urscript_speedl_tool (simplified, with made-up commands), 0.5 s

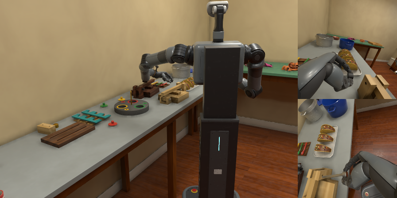R 401 578 2174, -83 55 0, 45 67 59, 6, tips 17 31 123, 25 61 125, 6 45 64, -14 43 56. L 161 609 2313, 72 63 -27, -42 9 -90, 6, tips 16 -30 123, 25 -60 125, 6 -45 66, -13 -42 58. Base. Camera 712, -1 31 95, 100 4 0

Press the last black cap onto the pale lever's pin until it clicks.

right: speedl(in_tool([-0.023, -0.023, 0.049, 0.00, 0.30, 0.51]), a=5)
right: rq_move(255)
right: set_thumb([0.000, 0.000, 0.000])
right: set_index([0.000, 0.000, 0.000])
right: set_middle([0.000, 0.000, 0.000])
right: set_ring([0.000, 0.000, 0.000])
left: speedl(in_tool([0.000, 0.000, 0.000, 0.00, 0.00, 0.00]), a=5)
left: rq_move(255)
left: set_thumb([-0.003, 0.000, 0.000])
left: set_index([0.000, 0.000, 0.000])
left: set_middle([0.000, 0.000, 0.002])
left: set_ring([0.000, 0.002, 0.002])
set_base([0.000, 0.000, 0.000])
